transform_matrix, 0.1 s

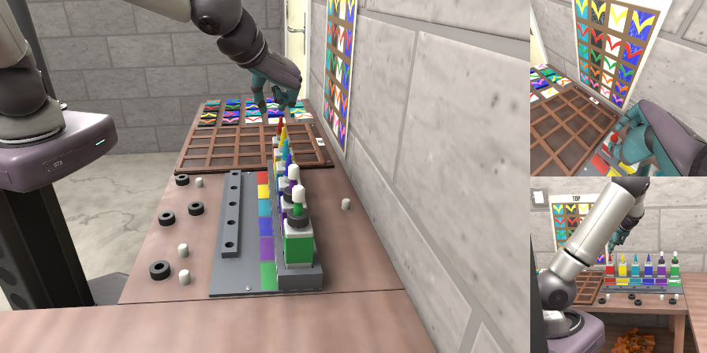R 568 137 159, -24 30 -92, 79 62 0, 12, tips 16 28 125, 16 65 126, 6 45 72, -10 41 63, -21 39 59. Base. Camera 797 -510 370, -32 82 -47, 94 34 -4
matrix: -0.569 0.788 -0.238 0.568 0.727 0.616 0.303 0.137 0.385 0.000 -0.923 0.159; gripper: 0.012; thumb: 0.016 0.028 0.125; index: 0.016 0.065 0.126; middle: 0.006 0.045 0.072; ring: -0.010 0.041 0.063; little: -0.021 0.039 0.059
base: 0.000 0.000 0.000

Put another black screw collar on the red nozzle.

matrix: -0.524 0.843 -0.119 0.553 0.823 0.537 0.184 0.133 0.219 -0.001 -0.976 0.165; index: 0.015 0.065 0.126; middle: 0.006 0.044 0.074; ring: -0.010 0.041 0.065
